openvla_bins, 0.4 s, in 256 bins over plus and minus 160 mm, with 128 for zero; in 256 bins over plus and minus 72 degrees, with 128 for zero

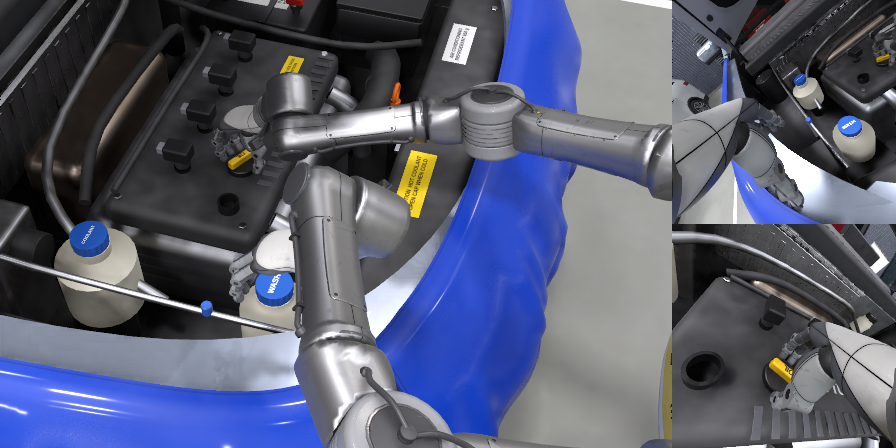R -178 -118 1663, -2 65 76, -81 -46 38, 54, tips 13 18 134, 26 88 135, 7 87 135, -11 80 131. L -63 91 1187, -1 65 76, 96 22 -17, 104, tips 9 10 133, 25 -112 135, 6 -113 135, -11 -113 131. Camera 2029, 1 -65 -76

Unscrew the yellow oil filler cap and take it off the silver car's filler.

129 109 106 128 128 128 175 126 117 128 127 137 128 128 136 128 128 138 128 128 128 128 128 128 128 255 128 128 128 128 128 128 128 128 128 128 128 128
